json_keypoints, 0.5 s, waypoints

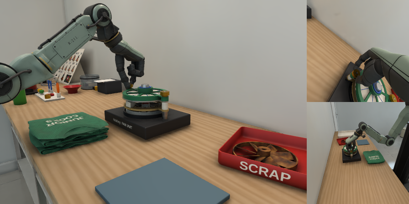R 667 -75 137, 0 0 -100, 98 -18 0, 5, tips 6 39 148, 32 73 150, 8 54 83, -14 50 74. Base. Camera 81 -676 269, 75 62 -24, 63 -77 -2
{"arm": {"points": [666.6, -75.2, 256.8, 654.6, -72.8, 136.8, 679.2, -77.3, 136.9], "thumb": [5.6, 39.1, 148.1], "index": [32.4, 72.7, 150.1], "middle": [8.2, 53.6, 83.3], "ring": [-13.5, 49.8, 74.0]}, "base": [0.0, 0.0, 0.000]}

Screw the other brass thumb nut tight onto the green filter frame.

{"arm": {"points": [665.5, -77.6, 256.8, 657.1, -74.7, 136.7, 676.7, -78.4, 136.9], "thumb": [19.8, 42.0, 147.1], "index": [21.8, 68.5, 147.3], "middle": [8.2, 53.6, 83.4], "ring": [-13.5, 49.8, 73.9]}, "base": [0.1, 0.0, 0.000]}
